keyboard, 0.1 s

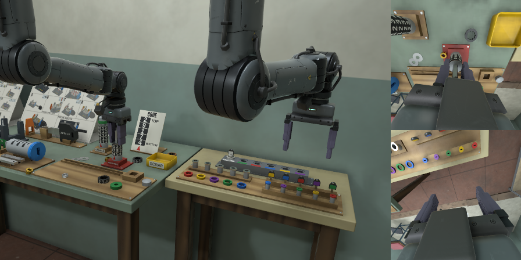R 300 250 754, 0 100 0, 90 0 -43, 94. L -257 350 1050, 2 100 6, 85 2 -53, 32. Base. Camera 1244, 1 27 96, 100 -5 0

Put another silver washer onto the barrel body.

L> z11
